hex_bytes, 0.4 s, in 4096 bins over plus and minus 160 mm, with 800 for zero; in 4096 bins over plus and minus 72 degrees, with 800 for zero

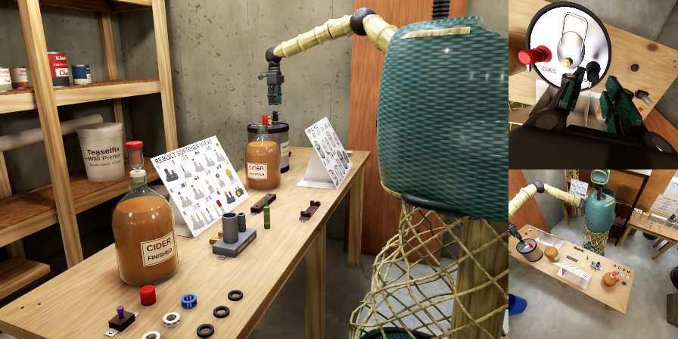R 102 204 2041, 1 100 1, 42 -1 91, 37. Base. Camera 564, -1 27 96, 100 4 0

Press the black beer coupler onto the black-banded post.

done
